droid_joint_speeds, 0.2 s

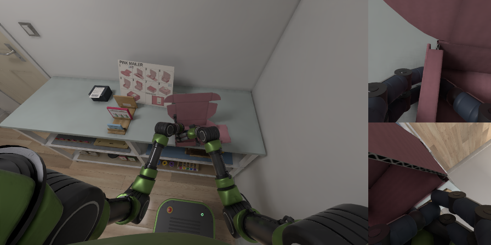R joints -23 3 107 13 -66 -108, 500 97 883, 1 84 -54, -84 30 45, 0, tips 0 2 140, 12 10 147, -12 -2 142. L joints -10 1 105 24 -65 99, 589 125 824, 52 19 -83, 24 -97 -7, 7, tips 0 14 146, 12 -10 148, -12 -10 149. Torso joints 590. Base. Head 7 54. Camera 101 9 1586, 58 7 -81, 12 -99 0

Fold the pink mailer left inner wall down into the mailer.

[0.00, 0.00, -0.09, 0.02, 0.06, -0.02, 1.00, 0.000, 0.000, 0.000, 0.000, -0.006, 0.000, 0.000, 0.000, 0.000, 0.00, 0.00, 0.00, 0.00, 0.00, 0.00, 1.00, 0.000, 0.000, 0.000, 0.000, 0.000, 0.000, 0.000, 0.000, 0.000, 0.001, 0.000, 0.000, 0.00, 0.00, 0.00]
